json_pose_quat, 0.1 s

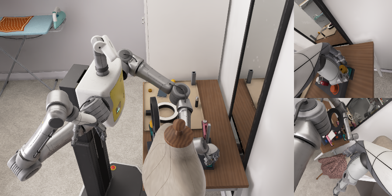R 129 -428 570, -3 -23 -97, 76 63 -17, 104, tips 9 -10 133, 25 112 135, 7 113 135, -11 113 131. L 653 -121 152, -2 1 -100, -63 -78 0, 27, tips 15 -29 134, 26 -71 136, 7 -73 136, -11 -44 72. Base. Camera 588 -1190 1515, -19 73 -65, 98 22 -4
{"right": {"position": [0.129, -0.428, 0.570], "rotation": [0.031, 0.415, 0.903, -0.111], "gripper": 0.104, "thumb": [0.009, -0.010, 0.133], "index": [0.025, 0.112, 0.135], "middle": [0.007, 0.113, 0.135], "ring": [-0.011, 0.113, 0.131]}, "left": {"position": [0.653, -0.121, 0.152], "rotation": [0.002, -0.943, 0.331, 0.010], "gripper": 0.027, "thumb": [0.015, -0.029, 0.134], "index": [0.026, -0.071, 0.136], "middle": [0.007, -0.073, 0.136], "ring": [-0.011, -0.044, 0.072]}, "base": [0.000, 0.000, 0.000]}

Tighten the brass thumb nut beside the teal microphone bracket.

{"left": {"position": [0.653, -0.121, 0.153], "rotation": [0.002, -0.946, 0.323, 0.010], "gripper": 0.018, "thumb": [0.016, -0.033, 0.134], "index": [0.026, -0.065, 0.136], "middle": [0.007, -0.067, 0.136]}}
